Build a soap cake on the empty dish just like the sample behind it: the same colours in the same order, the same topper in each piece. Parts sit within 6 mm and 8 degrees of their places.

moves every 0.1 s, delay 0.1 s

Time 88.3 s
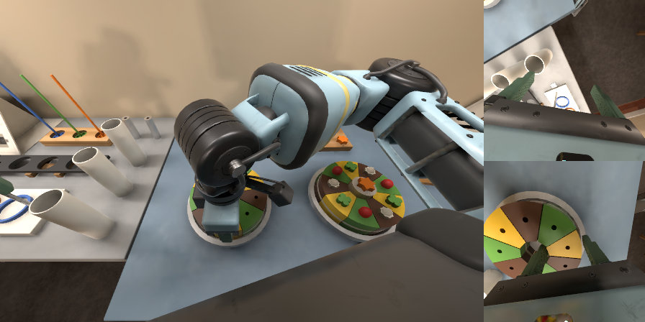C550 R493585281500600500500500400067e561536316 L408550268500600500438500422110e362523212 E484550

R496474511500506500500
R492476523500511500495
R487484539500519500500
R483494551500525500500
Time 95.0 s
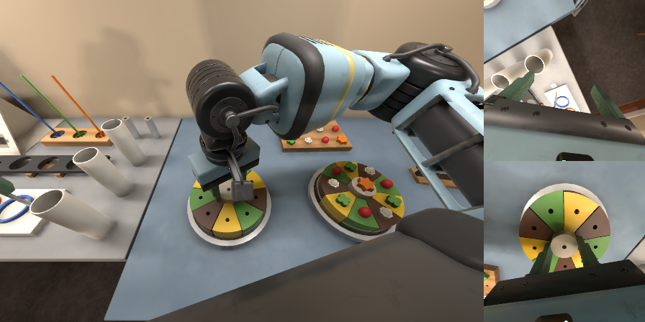C550 R493581295500600500415500447047e566531316 L408551268500600500438500422110e362523212 E484550

hold
R500500500500500500510
R500500500500500500509
hold
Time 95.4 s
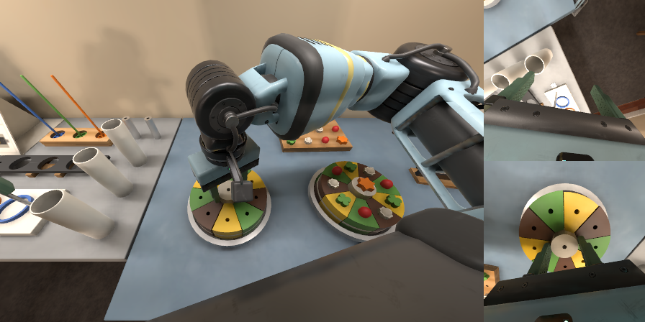C550 R493581295500600500415500447057e566532316 L408551268500600500438500422110e362523212 E484550

hold
R500495500
R501486500
R507482506500506500500
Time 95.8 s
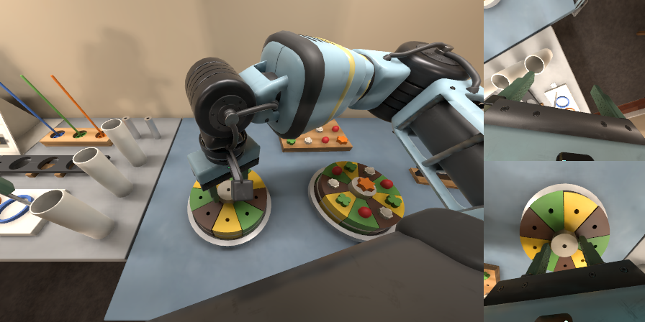C550 R493579295500600500415500447056e566531316 L408551268500600500438500422110e362523212 E484550

R518487516500515500500e523490497
R531493528499525500482
R543498539499535500500
R550500545500541500500
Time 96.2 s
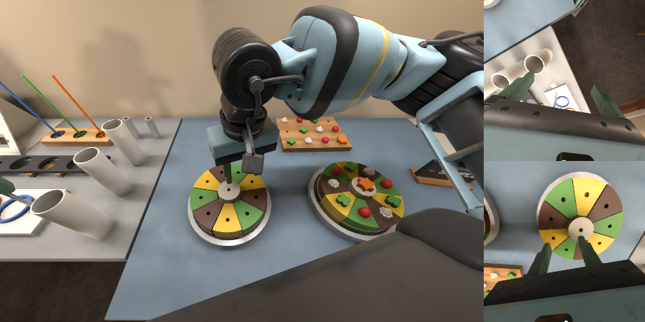C550 R502574303500600500404500472045e575528314 L408551268500600500438500422110e362523212 E484550

R552500546500542500500
R552500546500543499500e546501483
R553500547500543499500e540499482
R552500547500543499500
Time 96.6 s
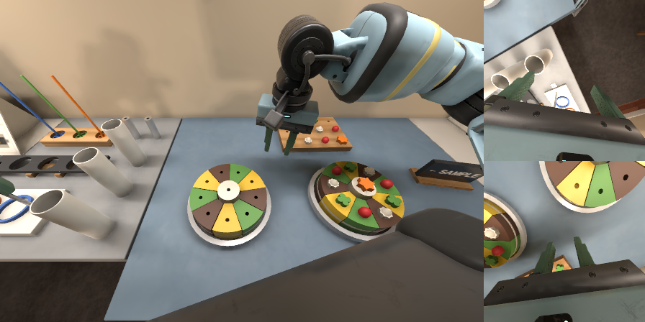C550 R525574322500600500406500535038e597530308 L408551268500600500438500422110e362523212 E484550

R553500547500543500500
R553501546501543500500
R552500546501543499500
R550503544500541499500
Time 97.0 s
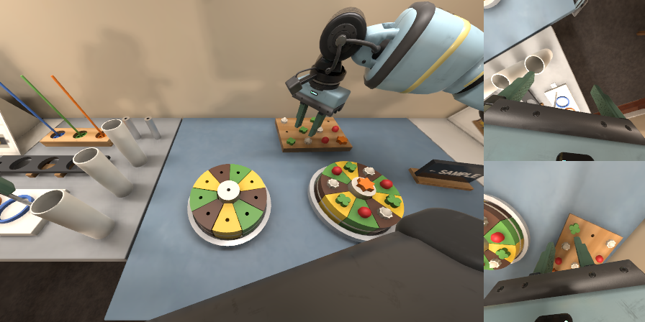C550 R547574342499600500446500584038e610532301 L408551268500600500438500422110e362523212 E484550

R546509541500537499500e507503495
R537515533501530499500e504503497
R522518521501518500500e502504499
R509515510501508500500
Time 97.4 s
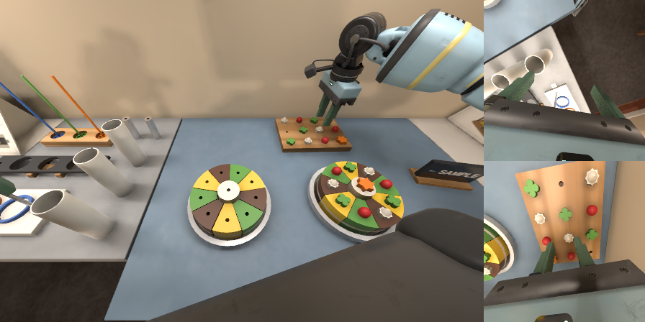C550 R565579358500600500494500600038e614533299 L408551268500600500438500422110e362523212 E484550

R502507503
hold
R499500500500500500500
hold
hold
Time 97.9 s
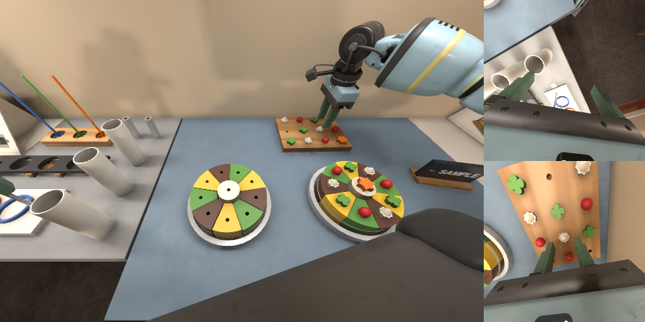C550 R567582359500600500498500600038e614534299 L408551268500600500438500422110e362523212 E484550

R500500500
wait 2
R499506500
R499511500
R500514499
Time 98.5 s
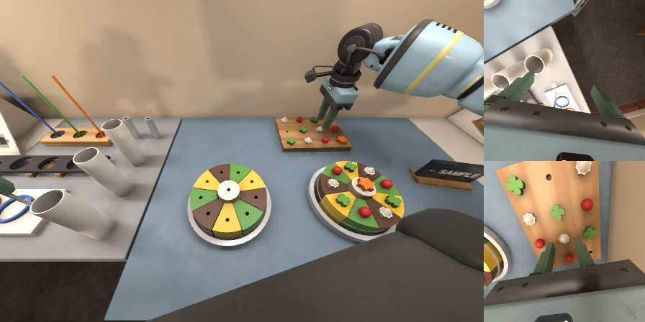C550 R566583359500600500498500600038e614535299 L408551268500600500438500422110e362523212 E484550

R500514499
R500513500
R500510500500500500482
R500506500
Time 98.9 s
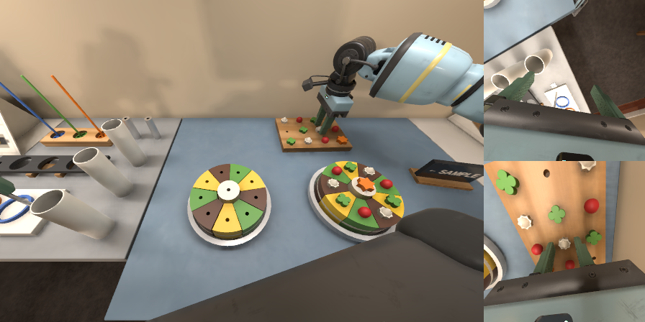C550 R566589359500600500498500600038e614537299 L408551268500600500438500422110e362523212 E484550

R500503500
hold
hold
R500501500500500500495
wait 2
R500490500
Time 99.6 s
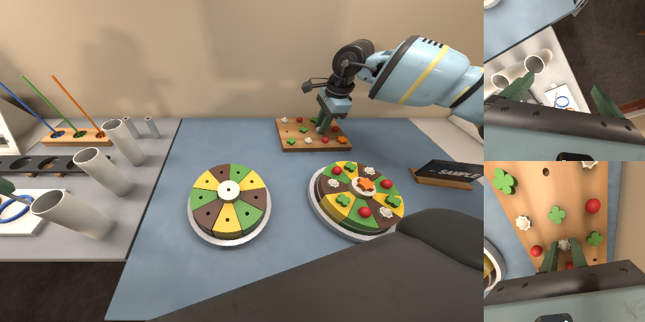C550 R566590359500600500498500600024e614537299 L408551268500600500438500422110e362523212 E484550

R498478498
R490463492
R480456483
R467464471e494483502
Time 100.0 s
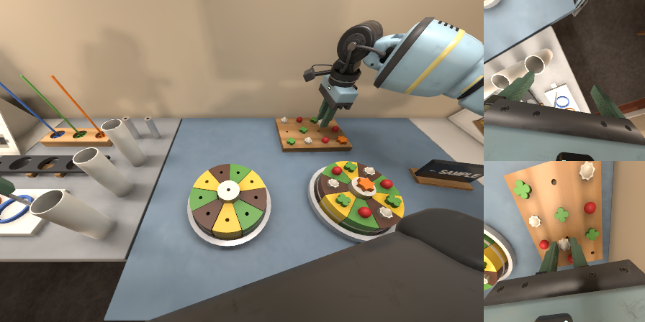C550 R564579357500600500498500600024e614535299 L408551268500600500438500422110e362523212 E484550

R457479461
R453492457499501500500
R452498456
R452500455
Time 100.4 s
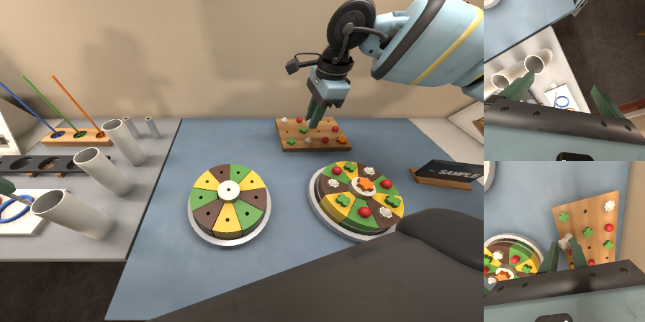C550 R546571341500600501498499600024e611530301 L408551268500600500438500422110e362523212 E484550

R451500455e478492512
R451500455e472488513
R451500455499501501500
R452501456
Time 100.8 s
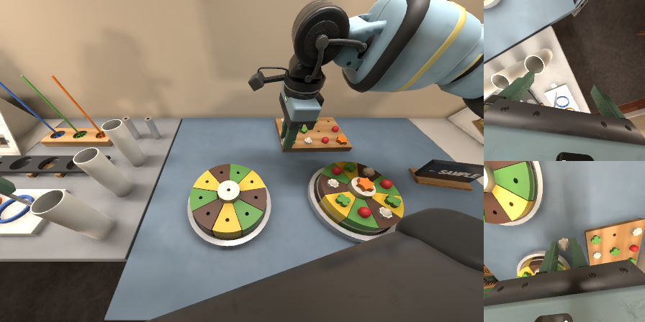C550 R525571322501600501499499600024e601526306 L408551268500600500438500422110e362523212 E484550

R452500456
R451500455e453489512
R451500455e448488509
R452500456500501500500e445487505
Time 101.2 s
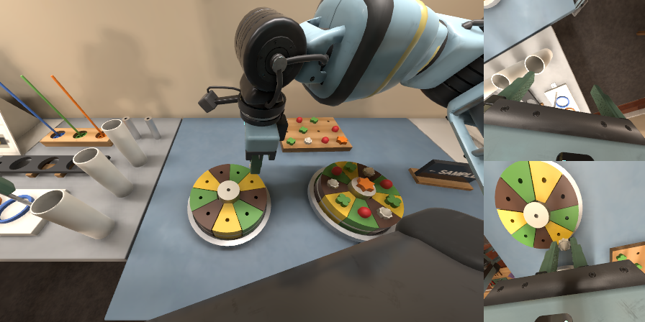C550 R504571303500600500499500600024e583523312 L408551268500600500438500422110e362523212 E484550

R454500457
R460500463
R470501472
R482504484499500501500
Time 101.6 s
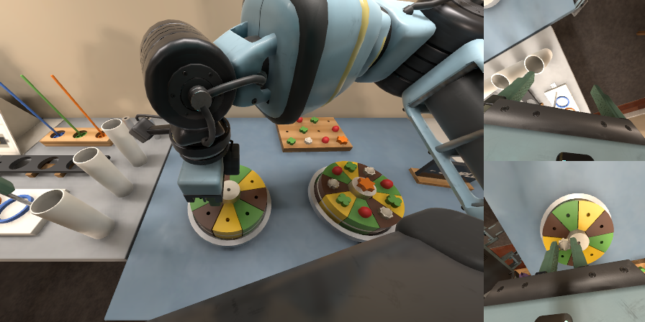C550 R486571286501600501500499600024e560518313 L408551268500600500438500422110e362523212 E484550

R492508493
R498512498
R500513500
R501509500
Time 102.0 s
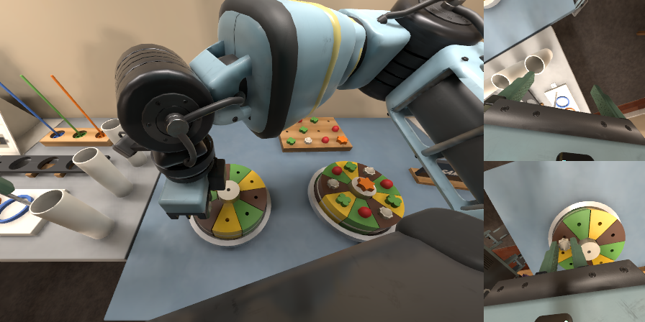C550 R483575283500600500500500600024e553519313 L408551268500600500438500422110e362523212 E484550

hold
hold
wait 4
R499501500
R498503500
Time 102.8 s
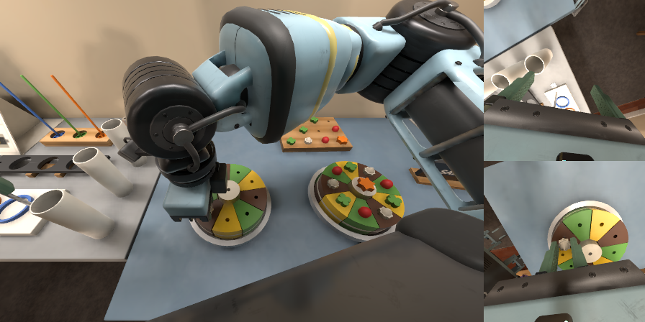C550 R483576283500600500500500600024e554520313 L408551268500600500438500422110e362523212 E484550

R498505500
R499506500
R500506500
R501506500
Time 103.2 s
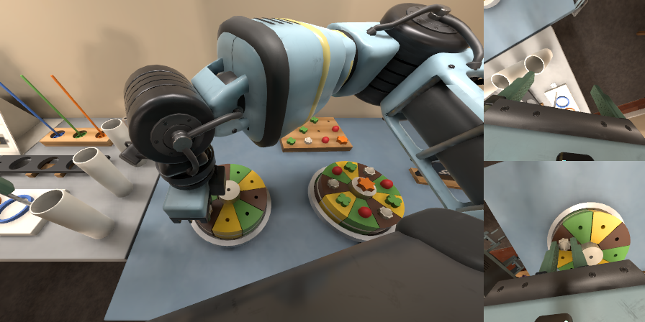C550 R482578283500600500500500600024e553521313 L408551268500600500438500422110e362523212 E484550

R500506500
R500506500
R500505500
hold
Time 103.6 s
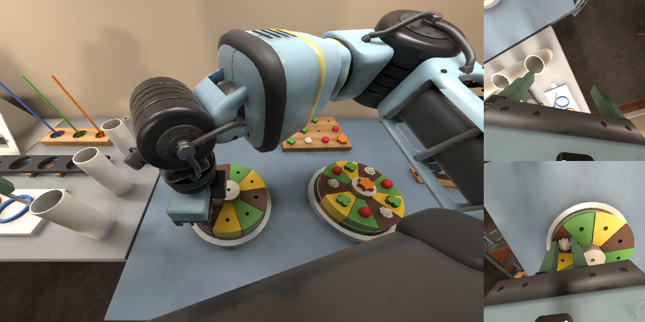C550 R482581283500600500500500600024e553523313 L408551268500600500438500422110e362523212 E484550

R500500500
hold
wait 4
R500500500500500500510
R500500500500500500508
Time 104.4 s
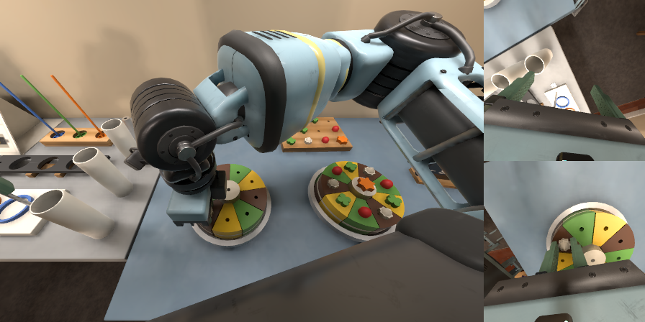C550 R482581283500600500500500600024e553523314 L408551268500600500438500422110e362523212 E484550

hold
hold
R500497500
R500488500
R500482501
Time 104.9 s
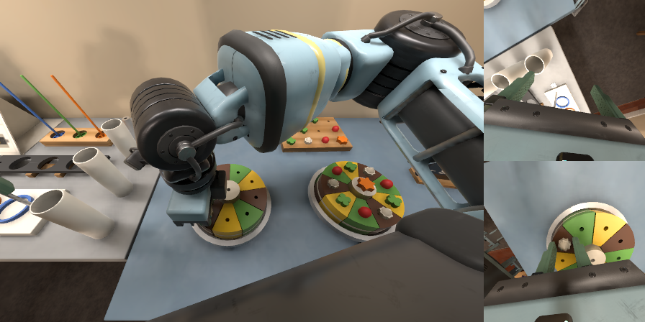C550 R482580283500600500500500600032e553523313 L408551268500600500438500422110e362523212 E484550

R501482502
R505487505500500500509
R514493515
R524498526
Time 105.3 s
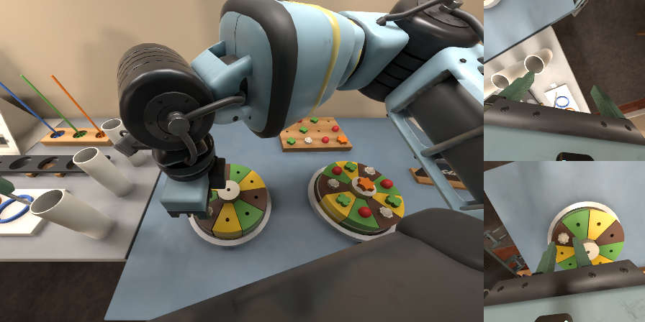C550 R483573284500600500500500600034e554519313 L408551268500600500438500422110e362523212 E484550

R534500537500499500500
R540500544
R543500547e550506496
R543501547
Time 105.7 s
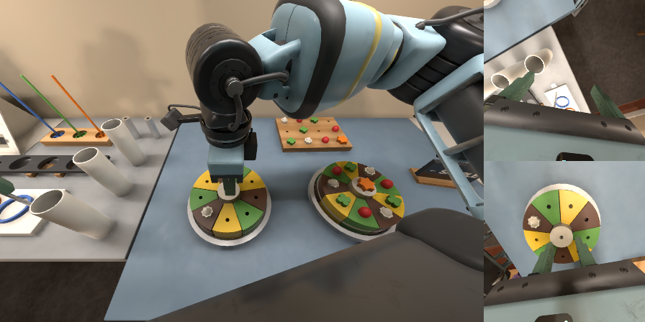C550 R496573298500600500499500600041e572523314 L408551268500600500438500422110e362523212 E484550

R543500547
R543501547500499499500
R544500548501499499500
R544500548
